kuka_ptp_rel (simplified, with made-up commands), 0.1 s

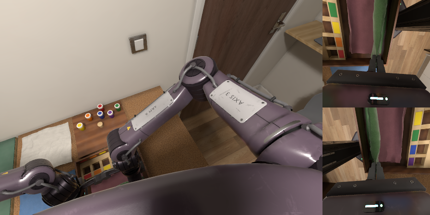R joints 76 -6 -121 97 -59 -8 90, 229 68 110, -17 1 -99, 96 21 -16, 3. L joints 64 71 -119 127 -53 -28 59, 189 256 109, -16 -4 -99, -96 -21 16, 2. Torso joints 882. Base. Camera 123 -13 800, 53 -13 -84, -23 -97 0

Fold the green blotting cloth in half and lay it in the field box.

R: PTP_REL {A1 -0.53, A2 -0.12, A3 -0.22, A4 -2.67, A5 0.38, A6 2.09, A7 -2.12}
R: GRIP(5.9)
L: PTP_REL {A1 -0.01, A2 -1.71, A3 0.57, A4 -2.82, A5 -0.76, A6 2.80, A7 -0.26}
L: GRIP(0.0)
